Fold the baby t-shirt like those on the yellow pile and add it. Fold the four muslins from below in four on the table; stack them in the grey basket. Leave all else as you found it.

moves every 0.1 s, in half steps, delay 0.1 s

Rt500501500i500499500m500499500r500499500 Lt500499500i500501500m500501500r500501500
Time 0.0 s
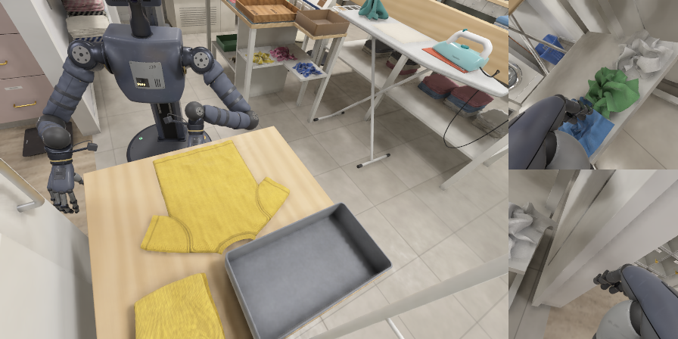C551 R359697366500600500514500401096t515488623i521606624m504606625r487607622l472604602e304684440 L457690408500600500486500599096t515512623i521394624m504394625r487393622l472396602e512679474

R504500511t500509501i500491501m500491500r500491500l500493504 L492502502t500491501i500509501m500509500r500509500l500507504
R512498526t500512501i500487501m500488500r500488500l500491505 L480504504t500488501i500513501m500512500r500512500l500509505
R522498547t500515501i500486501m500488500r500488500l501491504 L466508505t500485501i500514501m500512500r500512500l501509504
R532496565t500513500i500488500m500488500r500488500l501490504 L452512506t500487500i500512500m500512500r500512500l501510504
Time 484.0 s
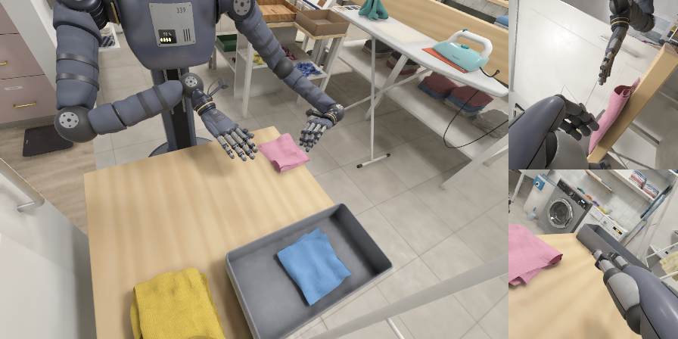C551 R494632379528594478566465434030t556604575i527643597m505654602r482645598l460623585e395610369 L562644403466555424558576529042t515482625i521425626m504425626r488425622l472423609e543623500

R414480469509496502500e397466486 L482500491
R416480468509496502500e394460493 L482500491
R416482468509494502500e392454500 L482502493
R416482468508496500500e389450508 L482500491
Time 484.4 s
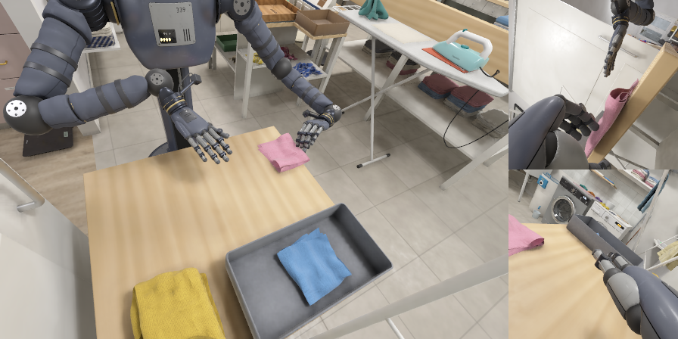C551 R475628372528595485569470434030t556604575i527643597m505654602r482645598l460623585e373603366 L558644401466555424558576529042t515482625i521425626m504425626r488425622l472423609e542624501

R415482466508496500500 L482500491
R415484466508496500500 L482500491
R415484466506496501500 L482500491e497502505
R415484466506498501500 L482500491e499502504
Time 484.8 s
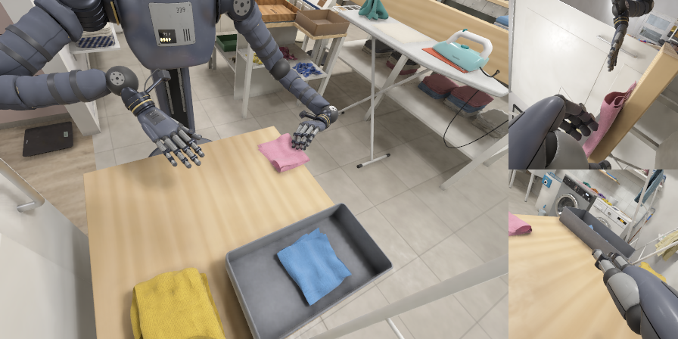C551 R457624365528596492571473434030t556604575i527643597m505654602r482645598l460623585e349591369 L555644399466555424558576529042t515482625i521425626m504425626r488425622l472423609e541625501

R415484464506498501500 L482500491
R417484462508498500500 L480500492
R419486464508496500500 L480498492
R435490471 L484500493
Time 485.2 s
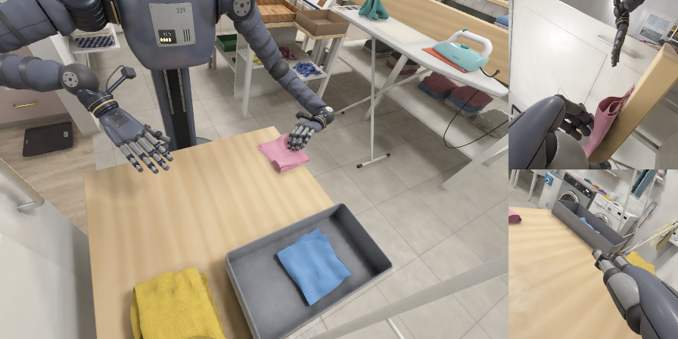C551 R439620358528596497572477435030t556604575i527643597m505654602r482645598l460623585e329577380 L550644397466555424558576529042t515482625i521425626m504425626r488425622l472423609e540626502

R455494481504500501500 L491500494
R480498490502500502500
R495498495
hold
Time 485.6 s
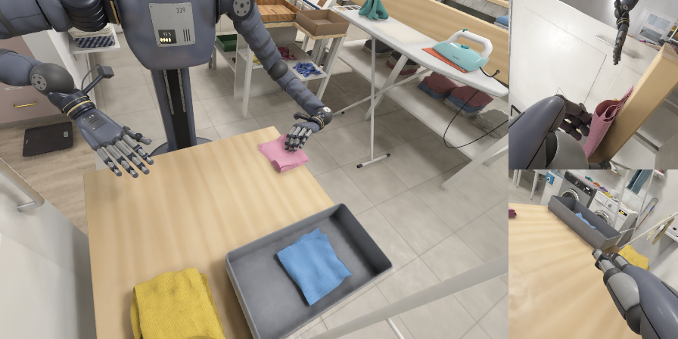C551 R431619354527596499573479435029t556604575i527643597m505654602r482645598l460623585e321570388 L549644396466555424558576529042t515482625i521425626m504425626r488425622l472423609e539627502

R500500500
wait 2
R500502502
hold
R500502502
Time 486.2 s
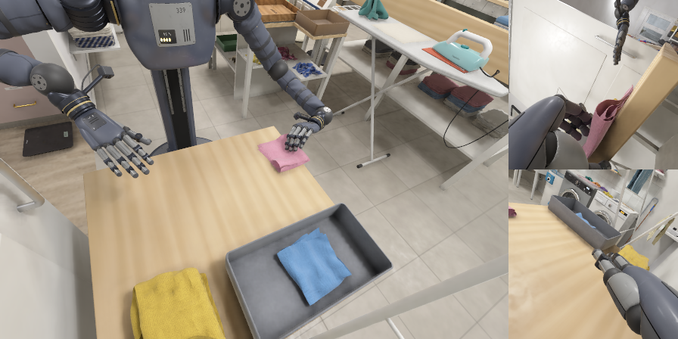C551 R431619354527596499573479435029t556604575i527643597m505654602r482645598l460623585e321570388 L549644396466555424558576529042t515482625i521425626m504425626r488425622l472423609e539627502

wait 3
L502498502t500493500i500507500m500506500r500505500l500506500
hold
L504496501t500494500i500507500m500506500r500505500l500505500
L504494501t500495500i500507500m500506500r500505500l500505500
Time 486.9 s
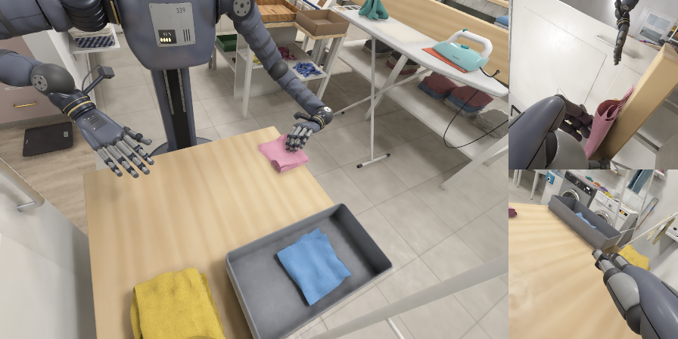C551 R431620354527596499573479435029t556604575i527643597m505654602r482645598l460623585e321570388 L549644396466555424558576529032t515477625i521430626m504429626r488428622l472427609e539627502

L505492503t500495500i500507500m500506500r500505500l500505500
L503492504t500495500i500507500m500506500r500505500l500505500
L502494502t500495500i500507500m500506500r500506500l500505500
L504496501t500495500i500507500m500506500r500505500l500505500
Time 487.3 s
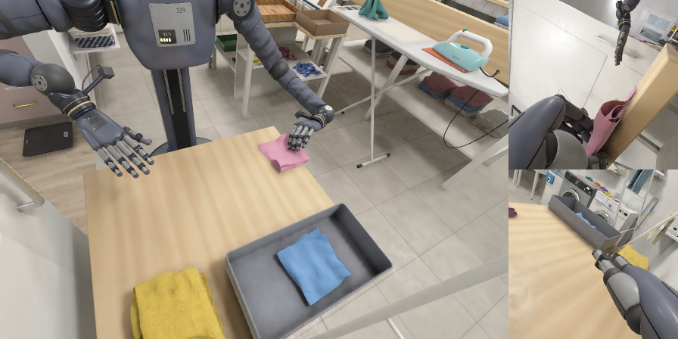C551 R431620354527596499573479435029t556604575i527643597m505654602r482645598l460623585e321570388 L550642397466555424558576529019t515471625i521439626m504436626r488434622l472433609e539626502

L504496501t500495499i500508499m500506499r500506500l500505500
L502496502t500494500i500508499m500506500r500506500l500505500
L502496502i500507499m500505500r500506500l500505500
L505498503t500495500i500507498m500505500r500506500l500505500
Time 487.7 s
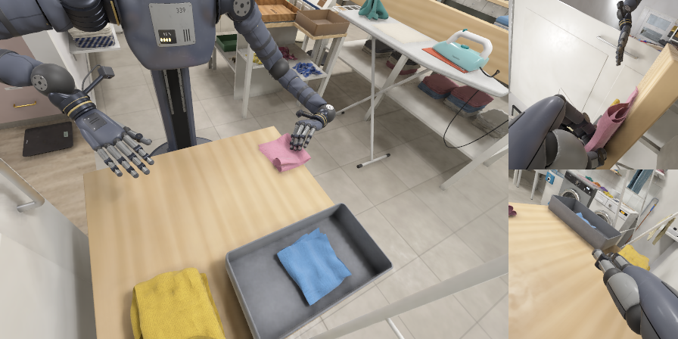C551 R431620354527596499573479435029t556604575i527643597m505654602r482645598l460623585e321570388 L551641397466555424558576529005t515465624i521447626m504444625r488442622l472439609e540626502

Lt500493499m500506499r500506500l501505500
L504502501i500503499m500506500r500506500l501505500
Lt500494498i500503499m500501500r500506499l500507500
Lt501478492i499512495m501504497
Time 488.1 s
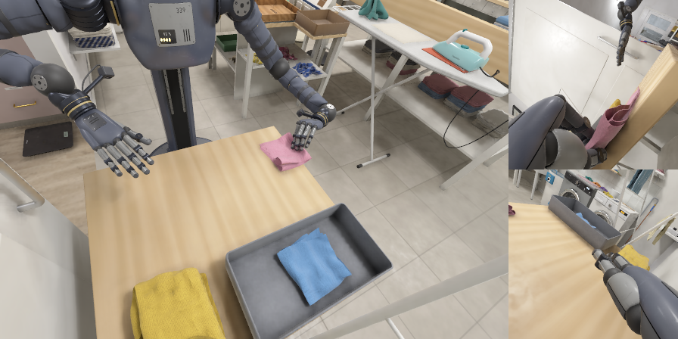C551 R431620354527596499573479435029t556604575i527643597m505654602r482645598l460623585e321570388 L551641398466555424558576529002t515466626i521449626m503450626r488449622l473446609e540626502

Lt504463483i497520490m501508494
Lt505455475i496526487m501512493r500501500
Lt505455475
hold
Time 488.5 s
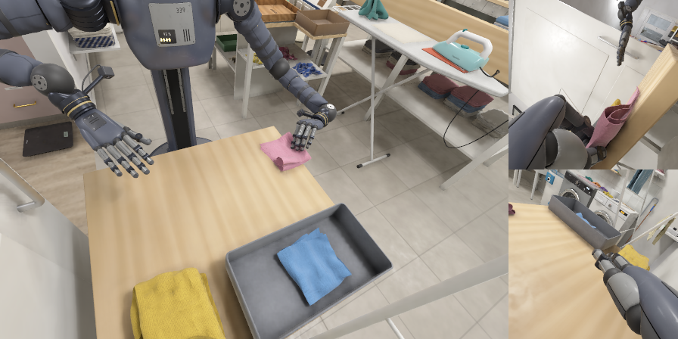C551 R431620354527596499573479435029t556604575i527643597m505654602r482645598l460623585e321570388 L552641398466555424558576529000t516463625i522448626m505449625r488452622l472451609e540626502

hold
L498488498503500493500m496512493
L495476497506500489500
L493460495510500480500e529468521
